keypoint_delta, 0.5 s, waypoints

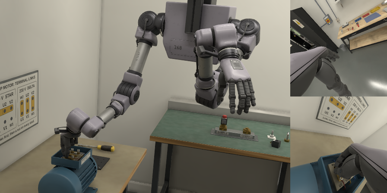R -296 671 1460, 0 100 0, -45 0 89, 1, tips 15 38 124, 21 54 124, 5 54 125, -12 43 56, -28 40 51. L 270 283 1052, 0 100 0, -24 0 97, 96, tips 15 12 123, 26 -105 124, 5 -106 125, -16 -106 122, -40 -102 103. Base. Camera 883, 2 26 97, 100 -7 0

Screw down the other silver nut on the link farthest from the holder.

R501500501496499494503499507t500497500i500504500m500504500r500500500l500499501 L500500500500500501500501501 B500500500
